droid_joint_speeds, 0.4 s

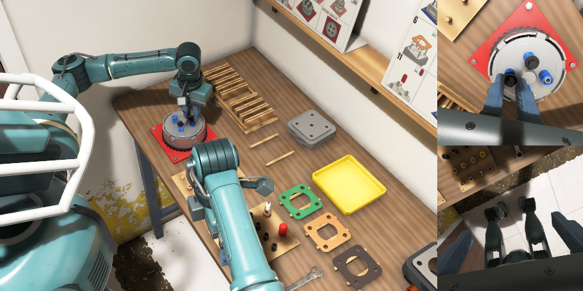R joints 112 25 -82 109 -65 100 -93, 349 -49 288, 0 0 -100, 0 -100 0, 110. L joints 52 71 -46 94 78 -98 65, 439 444 97, 0 1 -100, -73 68 1, 17. Torso joints 404. Base. Camera 214 -482 1047, 21 63 -75, 95 -32 0

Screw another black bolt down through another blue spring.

[0.00, 0.00, 0.00, 0.00, 0.00, 0.00, 0.00, 0.00, -0.04, -0.01, 0.05, 0.00, -0.02, -0.01, 0.81, 1.00, 0.000, 0.000, 0.000, 0.000]
